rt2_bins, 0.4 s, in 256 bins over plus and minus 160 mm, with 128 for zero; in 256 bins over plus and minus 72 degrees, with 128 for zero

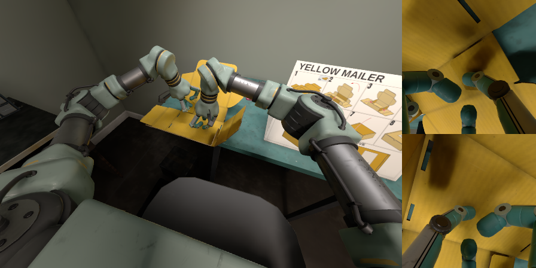R 498 134 17, 2 9 -100, 13 99 10, 10, tips 0 1 146, 16 9 108, -16 9 108. L 593 231 45, 32 -26 -91, 31 94 -16, 11, tips 0 -1 146, 17 -9 109, -17 -10 109. Base. Head 17 49. Camera 98 24 443, 63 19 -75, 30 -96 0

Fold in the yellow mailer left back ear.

0 128 128 128 128 128 128 215 128 128 127 128 128 128 128 128 128 112 164 169 128 132 113 237 128 129 129 128 128 128 128 128 128 128 128 128 128 128
